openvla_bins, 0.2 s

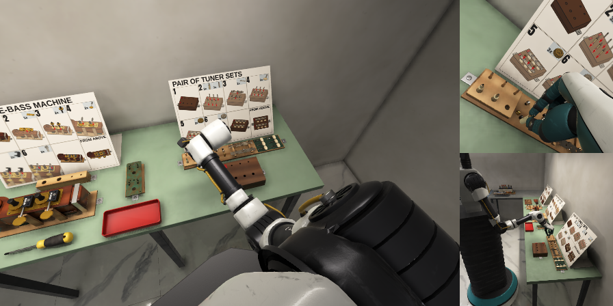R -80 -10 842, 0 62 79, -26 -76 59, 0, tips 15 38 124, 16 55 126, 6 44 68, -10 41 61, -21 40 55. Base. Head -38 52. Camera 747, 0 -62 -78

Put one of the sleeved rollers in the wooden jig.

161 138 119 128 128 128 0 128 128 128 128 128 128 128 128 127 128 129 127 128 128 128 128 128 128 128 128
